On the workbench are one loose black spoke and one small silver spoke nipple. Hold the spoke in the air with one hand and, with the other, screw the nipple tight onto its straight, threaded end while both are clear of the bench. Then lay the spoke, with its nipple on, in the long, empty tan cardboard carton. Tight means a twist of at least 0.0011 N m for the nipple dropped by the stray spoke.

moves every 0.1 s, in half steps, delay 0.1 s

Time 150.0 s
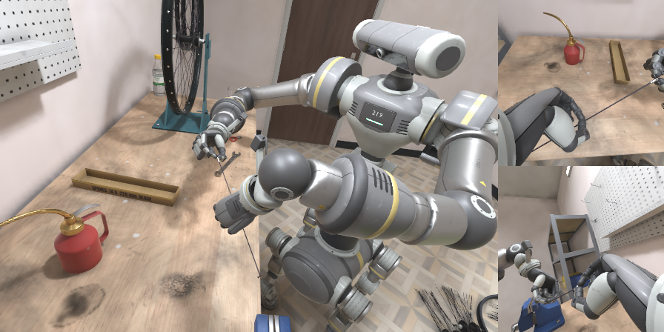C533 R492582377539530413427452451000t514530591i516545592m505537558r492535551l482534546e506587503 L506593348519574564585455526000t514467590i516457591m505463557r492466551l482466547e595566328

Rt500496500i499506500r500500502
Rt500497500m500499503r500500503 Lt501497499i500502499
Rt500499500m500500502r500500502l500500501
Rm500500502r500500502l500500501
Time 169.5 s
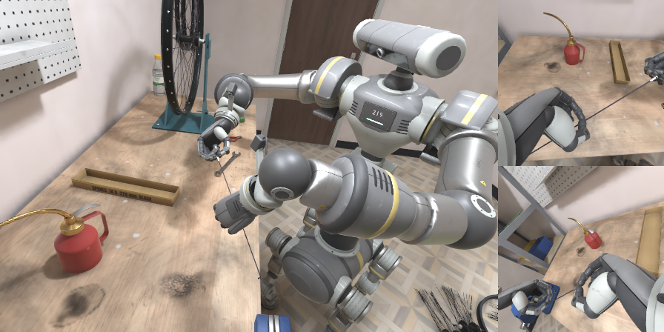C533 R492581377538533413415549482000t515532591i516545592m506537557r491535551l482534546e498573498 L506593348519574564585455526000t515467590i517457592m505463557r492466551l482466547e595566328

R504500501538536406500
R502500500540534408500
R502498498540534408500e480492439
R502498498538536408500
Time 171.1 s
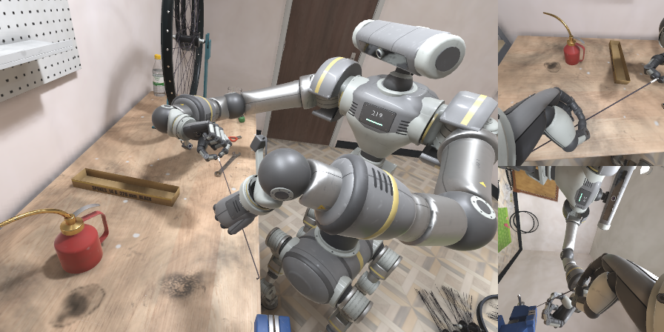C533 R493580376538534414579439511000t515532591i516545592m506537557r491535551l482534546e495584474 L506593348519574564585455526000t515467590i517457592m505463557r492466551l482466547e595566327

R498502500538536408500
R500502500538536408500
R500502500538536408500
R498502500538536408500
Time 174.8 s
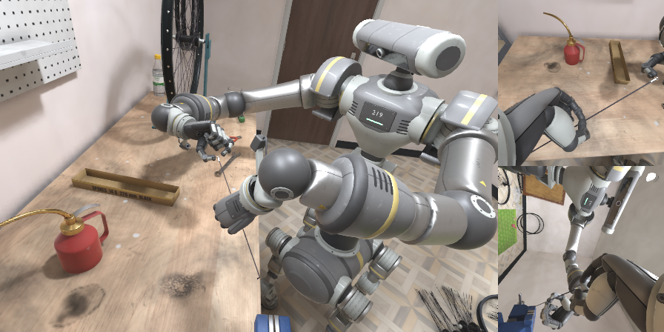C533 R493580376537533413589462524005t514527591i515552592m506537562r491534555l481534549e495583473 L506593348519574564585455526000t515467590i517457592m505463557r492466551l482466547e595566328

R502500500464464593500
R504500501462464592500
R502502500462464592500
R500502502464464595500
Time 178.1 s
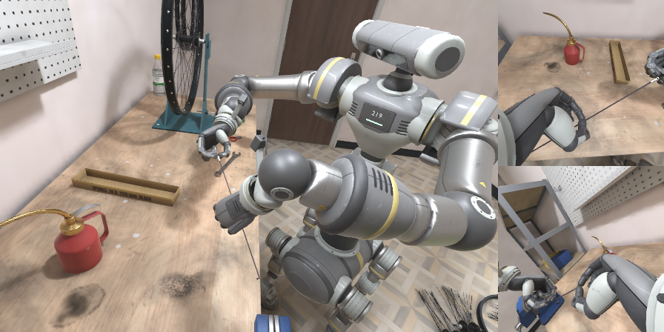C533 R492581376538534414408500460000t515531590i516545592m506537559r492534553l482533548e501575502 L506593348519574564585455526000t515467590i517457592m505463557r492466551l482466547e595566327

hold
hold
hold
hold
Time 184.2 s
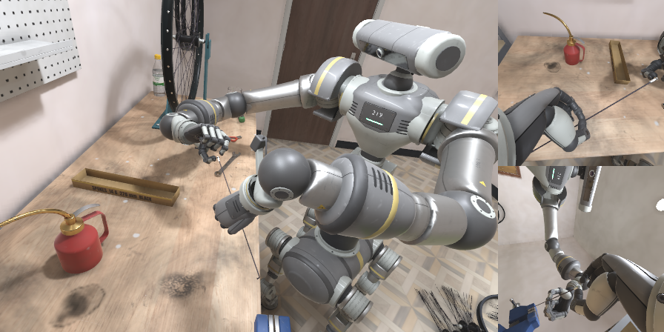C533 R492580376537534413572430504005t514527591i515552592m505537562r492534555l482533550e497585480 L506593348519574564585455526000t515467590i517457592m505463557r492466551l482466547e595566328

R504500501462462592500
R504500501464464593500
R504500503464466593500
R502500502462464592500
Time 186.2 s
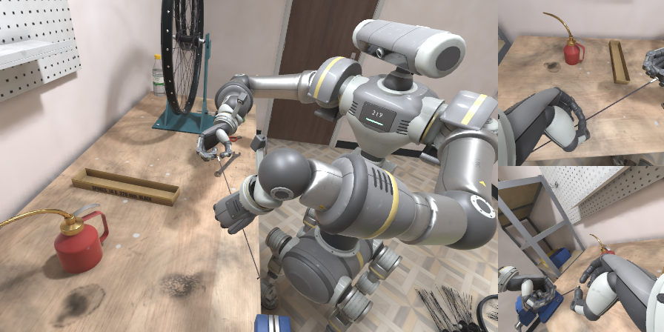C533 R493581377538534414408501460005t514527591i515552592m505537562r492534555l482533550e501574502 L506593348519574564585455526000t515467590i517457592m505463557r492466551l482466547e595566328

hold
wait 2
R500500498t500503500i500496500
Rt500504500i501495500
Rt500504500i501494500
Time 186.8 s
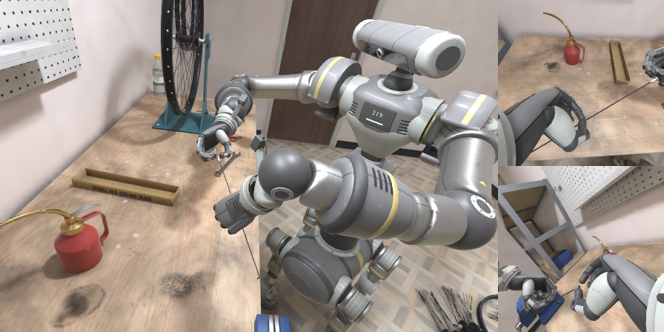C533 R493581376538534414408500460003t514528591i515550592m505537562r492534555l482533550e501575502 L506593348519574564585455526000t515467590i517457592m505463557r492466551l482466547e595566328

Rt500503500i501494500
Rt500503500i500494499
Rt500499499i500499499
Rt501501498i501498498m500500498r500500499l500500499
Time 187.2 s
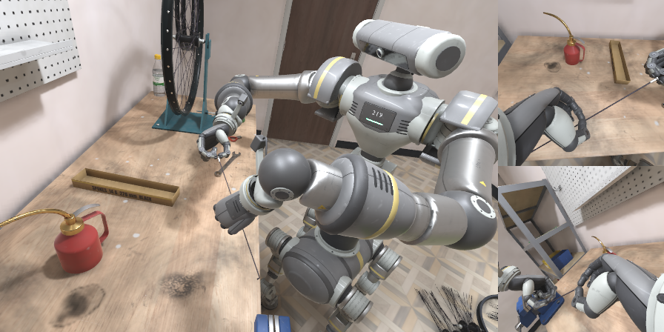C533 R492581376538534414408500460000t514531591i516545593m505537562r492534555l482533550e501575502 L506593348519574564585455526000t515467590i517457592m505463557r492466551l482466547e595566328

Rm500500497r500500498l500500498
Rt500503499i500497499r500500497
Rm500500497l501500498
Rt500503499
Rr500501498
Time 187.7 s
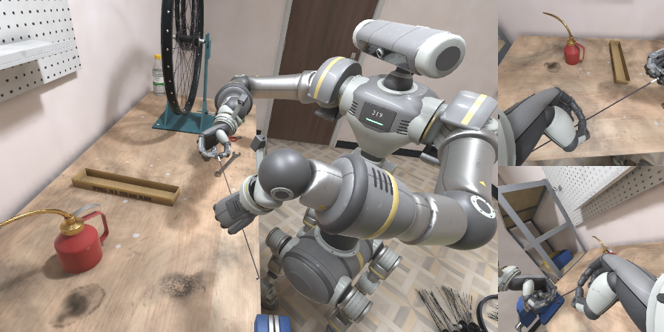C533 R492581376538534414408501460000t514531590i516545592m505537559r492534553l482533548e501575502 L506593348519574564585455526000t515467590i517457592m505463557r492466551l482466547e595566328

Rl500501499
hold
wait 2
R500500500508508479500
R500500500524524442500
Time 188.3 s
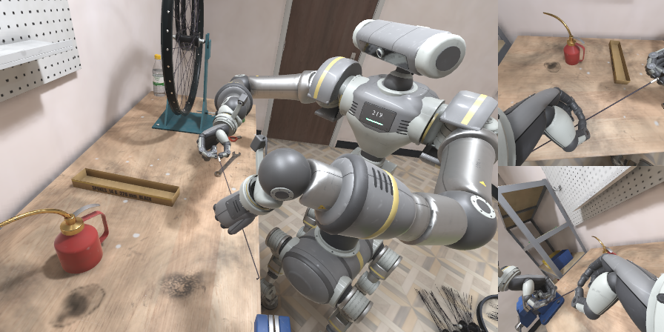C533 R492581376538534414408503461000t514531590i516545592m505537558r492534551l482534546e501575502 L506593348519574564585455526000t515467590i517457592m505463557r492466551l482466547e595566328

R502500500534534415500e477486463
R504500501538534408500
R502500500538534406500
R504500501540534406500
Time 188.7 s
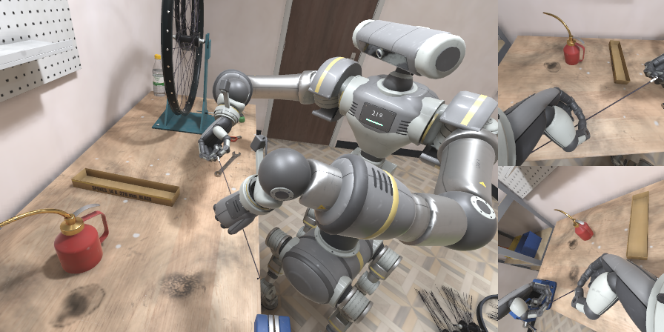C533 R493581377538533413424565492000t514531591i516544592m505537558r492534551l482534546e497573494 L506593348519574564585455526000t515467590i517457592m505463557r492466551l482466547e595566328

R504500501540534408500
R504498499538536408500
R502498500538536408500
R502498500538534408500 Lt501497498i500502499
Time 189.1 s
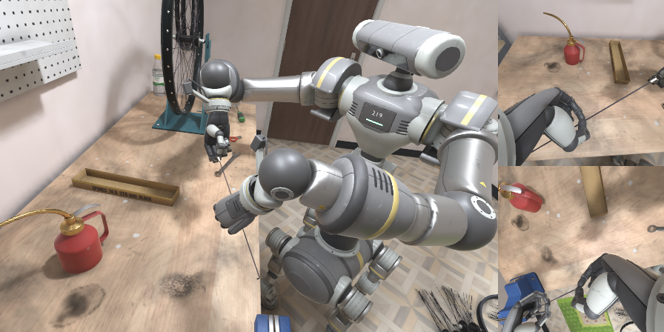C533 R493581377537533413488594531000t514531591i516544592m505537558r492534551l482534546e493573481 L506593348519574564585455526000t515467590i517457592m505463557r492466551l482466547e595566327

R500498498538534408500
R500500498538536406500
R500500500538536406500e499508473
R500498500538534408500
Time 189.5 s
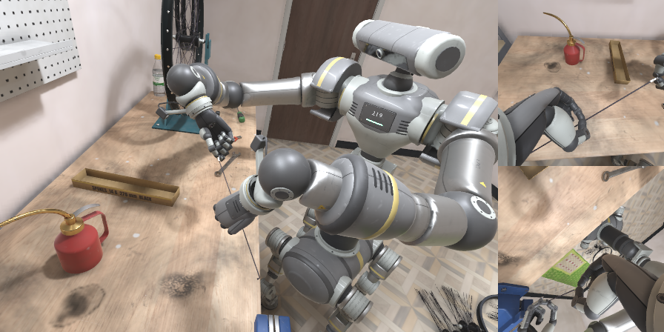C533 R493581376538533414559563550000t514531591i516544592m505537558r492534551l482534546e492574470 L506593348519574564585455526000t515467590i516457592m505463557r492466551l482466547e595566327

R500496498538534408500
R500500498538536408500
R498500500538536408500
R498500500538536408500
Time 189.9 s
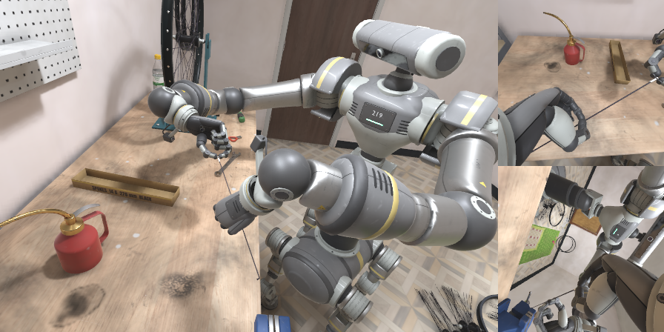C533 R493580376538534414592492537000t514531591i516544592m505537558r492534551l482534546e493579468 L506593348519574564585455526000t515467590i516457592m506463557r492466551l482466547e595566328

R498500500538536408500
R498500500538536408500
R498500500536536407500
R498500500536536407500
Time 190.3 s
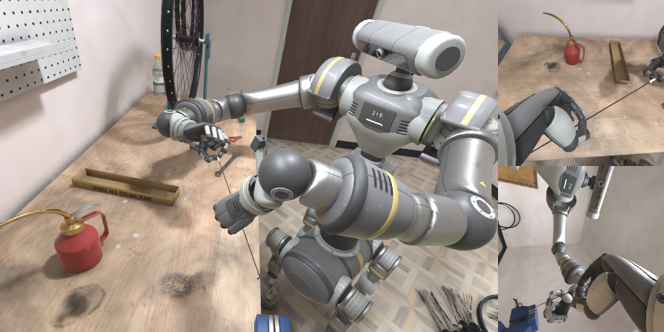C533 R493580376538534414567426500000t514531591i516544592m505537558r492534551l482534546e496585477 L506593348519574564585455526000t515467590i516457592m506463557r492466551l482466547e595566328

R500500500538536408500
R500502500538536408500
R498502500538536408500
R498502500538536408500
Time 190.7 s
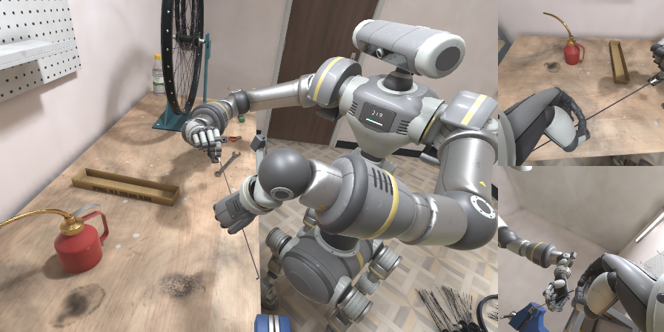C533 R493580376538534414499407463000t514531591i516544592m505537558r492534551l482534546e501587492 L506593348519574564585455526000t515467590i516457592m506463557r492466551l482466547e595566328

R498502500538538408500
R498504500538538408500
R500504502529528429500
R500504502515514468500
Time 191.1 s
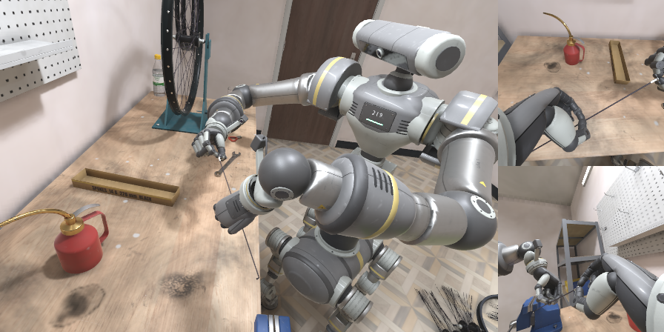C533 R493581376538533414433446449000t514531590i516544592m505537558r492534551l482534546e504584502 L506593348519574564585455526000t515467590i516457592m506463557r492466551l482466547e595566328

R498502500504504493500
hold
R498498500500500502500
Rt500502499i500499499
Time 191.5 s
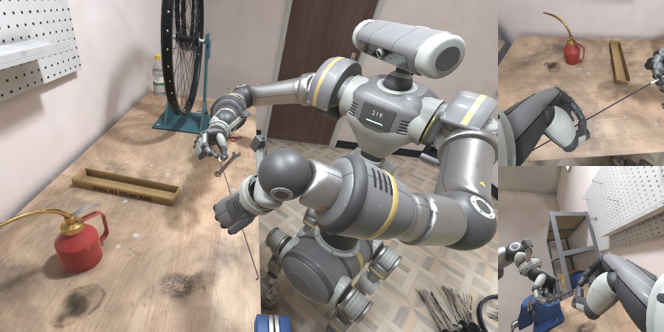C533 R493581376538534414427454450000t514531591i516544592m505537558r492534551l482534546e504584503 L506593348519574564585455526000t515467590i516457592m506463557r492466551l482466547e595566328

Rt500500499i500499500
Rt500499500i500501500
hold
Rt500498500i500502500
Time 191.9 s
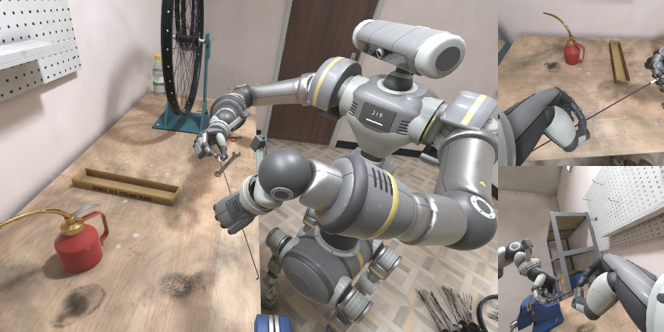C533 R492581376538534414427453450000t514530590i516545592m505537558r492534551l482534546e504584503 L506593348519574564585455526000t515467590i516457592m506463557r492466551l482466547e595566328

Rt500496500i499506500m500500502r500500502l500500501
Ri499507500r500499502l500499502
Rt500498500i499505500m500499503r500499503l500499502
Rm500500502r500500502l500499502
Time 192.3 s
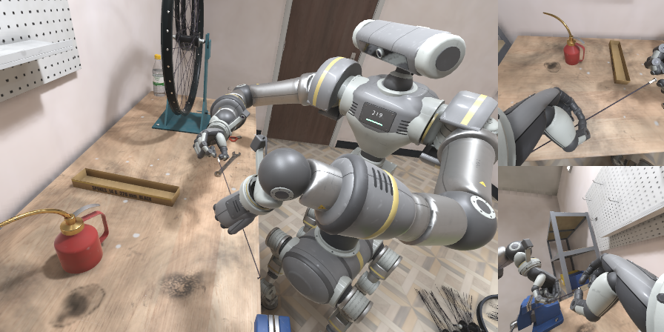C533 R492581376538534414427453450005t514527590i515551592m505537560r492534553l482533548e504584503 L506593348519574564585455526000t515467590i516457592m506463557r492466551l482466547e595566328

Rm500500502r500500502
Rt500501500l500500501
Rm500500501r500500501
R500500498492492521500
R500498498476478558500l501500501
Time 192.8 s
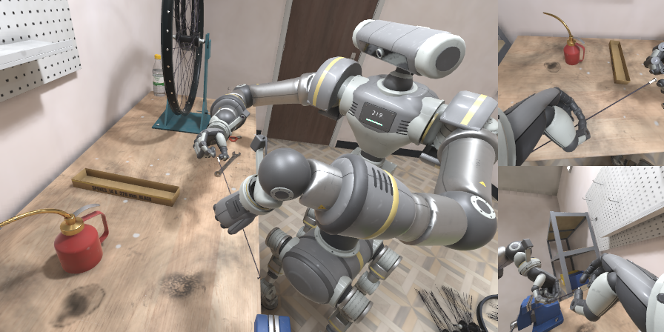C533 R492581376538534414429451450005t514527590i515552592m505536562r492534555l482533549e504584503 L506593348519574564585455526000t515467590i516457592m506463557r492466551l482466547e595566328

R498498500464468584500
R500498500462464592500
R502498498462462594500
R504498499462462592500
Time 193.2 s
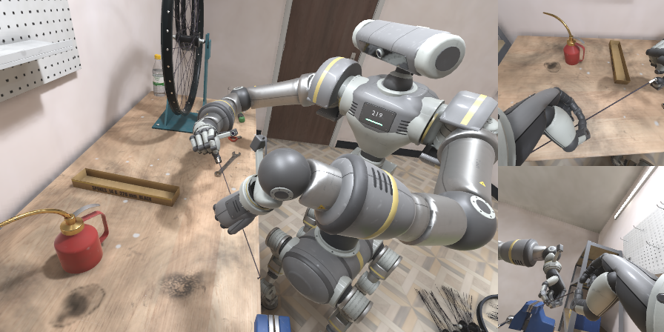C533 R492580376537534413486410459004t514527590i515552592m505536562r492534555l482533550e502585497 L506593348519574564585455526000t515467590i516457592m506463557r492466551l482466547e595566328

R504500501462464592500
R502500500462464592500
R502498500464464593500
R504498501464464593500
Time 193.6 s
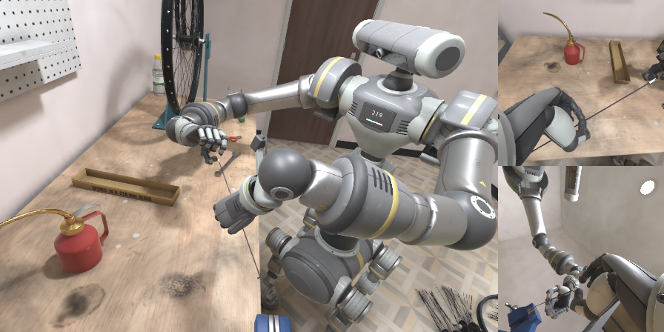C533 R492580376537533413558419494004t514527590i515552592m505536562r492534555l482533550e498587483 L506593348519574564585455526000t515467590i516457592m505463557r492466551l482466547e595566328

R504498503462462592500
R504500503464462593500
R504502501464464593500
R502502500462464592500
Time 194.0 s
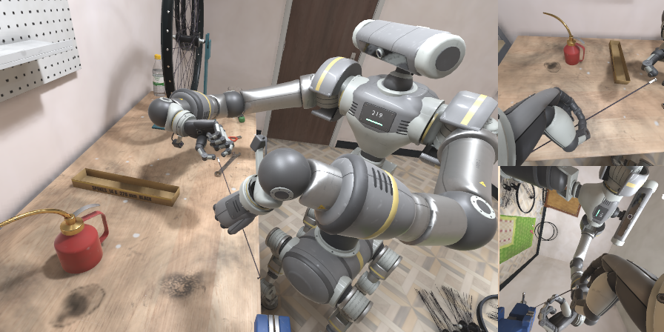C533 R493580376538534414592480533004t514527590i515552592m505536562r492534555l482533550e494582470 L506593348519574564585455526000t515467590i516457592m506463557r492466551l482466547e595566328

R502500500462464592500e489464496
R502500502462464592500
R502502502462464592500
R500502502462466592500
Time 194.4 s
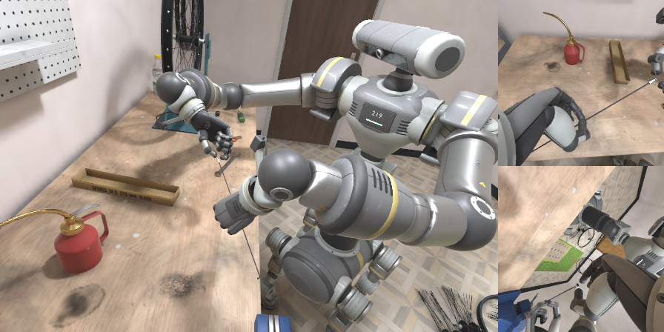C533 R494580376538534414568553551004t514527590i515552592m505536562r492534555l482533550e492575469 L506593348519574564585455526000t515467590i516457592m506463557r492466551l482466547e595566327

R500502502462466594500
R500502500462464594500 Lt500497499
R498502500462464592500
R498502500462466592500
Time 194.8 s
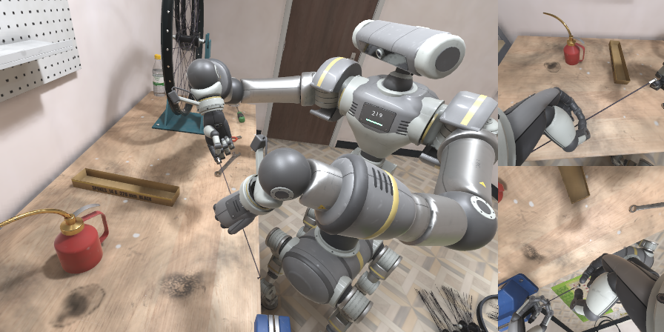C533 R494581376538534414499593536004t514527590i515552592m505536562r492534555l482533550e492572476 L506593348519574564585455526000t515467590i516457592m506463557r492466551l482466547e595566327

R498502502462466592500
R498500502462464592500
R496500499462464592500
R496500499462464592500e524498560
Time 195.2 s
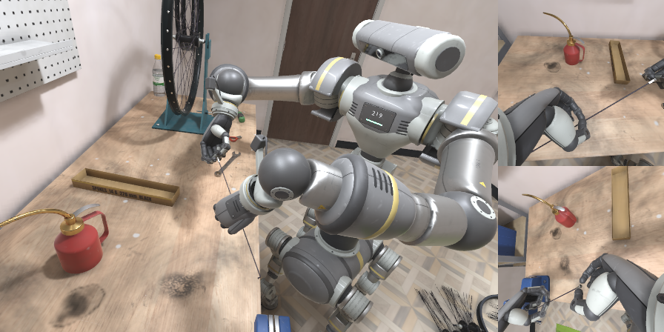C533 R493581377538534414432573499004t514527590i515552592m505536562r492534555l482533550e495573488 L506593348519574564585455526000t515467591i516457592m506463557r492466551l482466547e595566327

R498500500462466592500
R498498500460466592500
R498500500471472571500
R498500500487486534500
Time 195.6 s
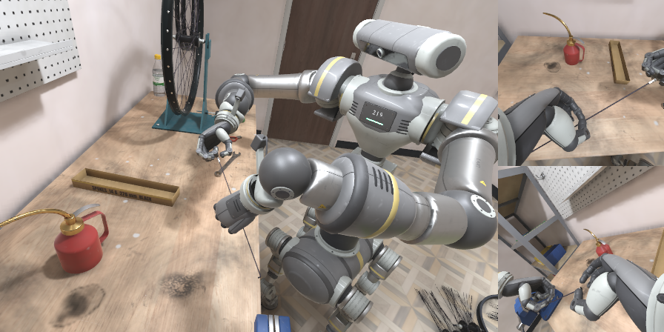C533 R493581377538534414408509463004t514527590i515552592m505536562r492534555l482533550e500574500 L506593348519574564585455526000t515467591i516457592m506463557r492466551l482466547e595566328

hold
hold
hold
hold
hold
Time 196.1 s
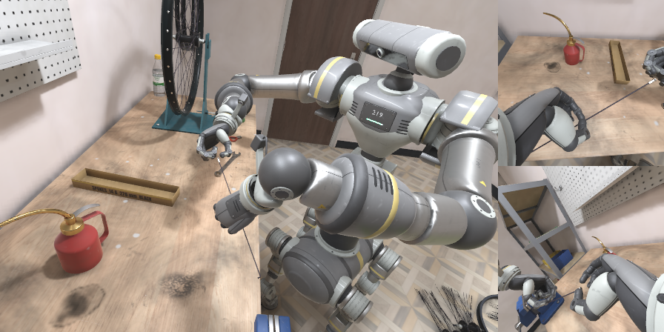C533 R492581377538534414408500460004t514527590i515552592m505536562r492534555l482533550e501574502 L506593348519574564585455526000t515467591i516457592m506463557r492466551l482466547e595566328

R502502500498502500500
R502506500496502499500
R500506500495500497500
R500506500
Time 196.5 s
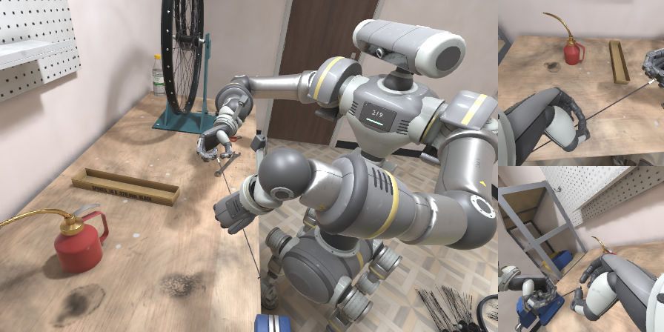C533 R493582376537532413408500460004t514527590i515552592m505536562r492534555l482533550e501575502 L506593348519574564585455526000t515467591i516457592m506463557r492466551l482466547e595566328

hold
hold
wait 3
Rt500503500i500496500
Rt501504500i501495500
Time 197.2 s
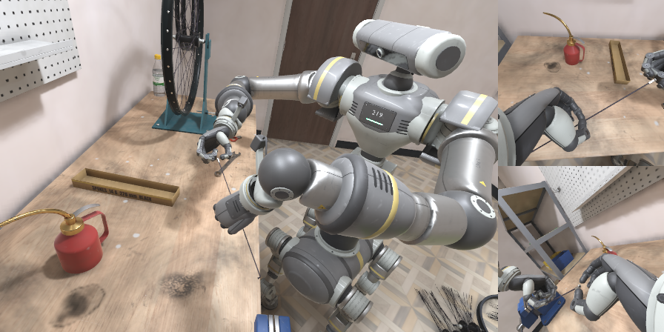C533 R493582376538531413408500460004t514527590i515552592m505536562r492534555l482533550e501576502 L506593348519574564585455526000t515467591i516457592m506463557r492466551l482466547e595566328

R500498500i501494499
Rt500503500i501494499
Rt500503500i501495499
Rt500499500i500499500
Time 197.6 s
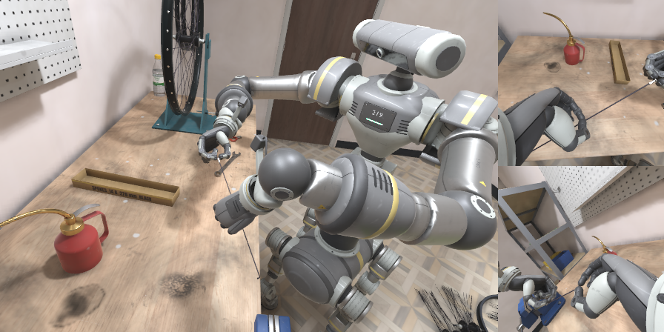C533 R493582377538531413408500460000t515531591i516546592m505536562r492534555l482533550e501576502 L506593348519574564585455526000t515467591i516457592m505463557r492466551l482466547e595566328

Rt500501499i500499499m500500499r500500499l500500499
Rm500500498r500500498l500500498
Rt500502499i500497499m500500497r500500497
Rl500500498
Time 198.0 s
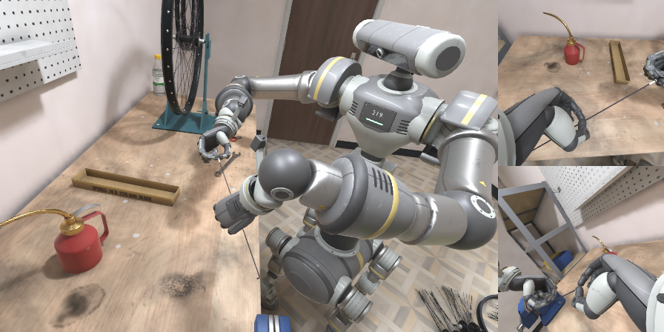C533 R493582377538531413408500460000t515531590i516545592m505536561r492534554l482533549e501576502 L506593348519574564585455526000t515467591i516457592m506463557r492466551l482466547e595566328

Rm500500498r500500498l500500498
Rr500501498
Rm500500499l500501499
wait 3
R500500500508508479500
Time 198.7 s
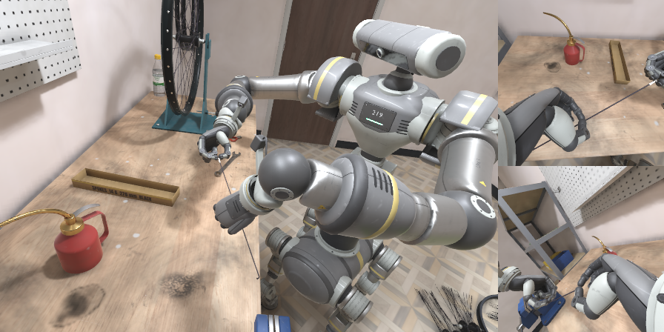C533 R493582377538531413408500460000t515531590i516545592m505536558r492535551l482534546e501576502 L506593348519574564585455526000t515467591i516457592m506463557r492466551l482466547e595566328

R498500500523522439500
R502500500535532413500
R506502501538532406500
R504502501538532406500
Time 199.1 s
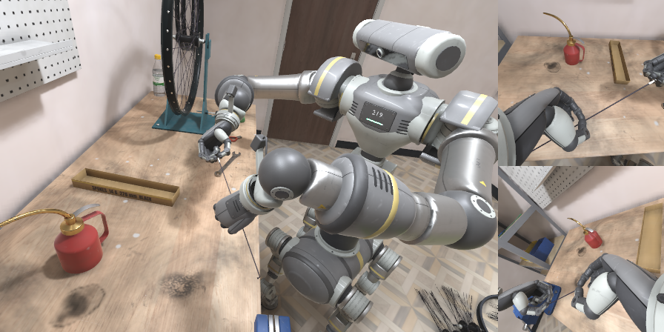C533 R493582377537530412415550482000t514531590i516545592m505536558r492535551l482534546e499574498 L506593348519574564585455526000t515467591i516457592m505463557r492466551l482466547e595566328

R502500500538532406500e475492442
R502498500538532406500
R504498501540532406500
R504500501538532406500
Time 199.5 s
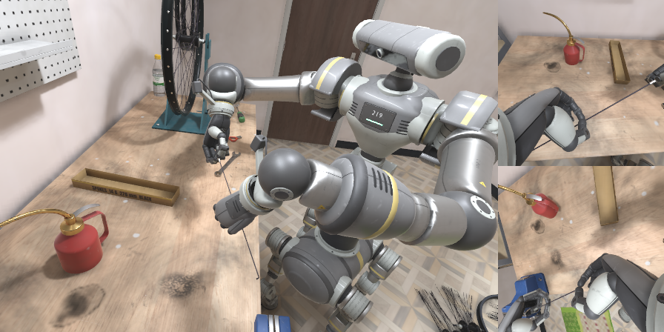C533 R493582377537531412471593520000t514531591i516545592m505536558r492535551l482534546e494573486 L506593348519574564585455526000t515467591i516457592m506463557r492466551l482466547e595566328

R502500500538532406500
R500498500538532406500
R500498498538532408500
R500498498538532408500
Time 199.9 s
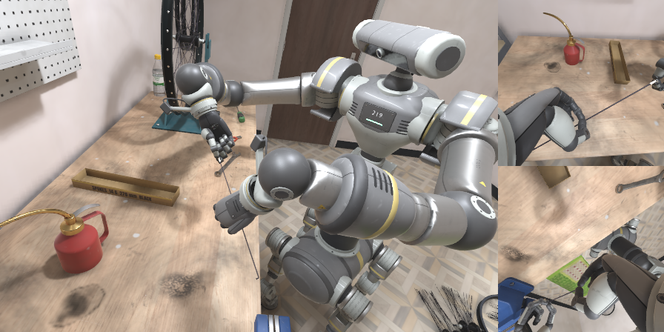C533 R494582377537532413544577547000t514531591i516545592m505536558r492535551l482534546e492574474 L506593348519574564585455526000t515467591i516457592m506463557r492466551l482466547e595566328

R500498500536532405500
R500498500536534405500
R498500500538534408500
R498498498538532408500
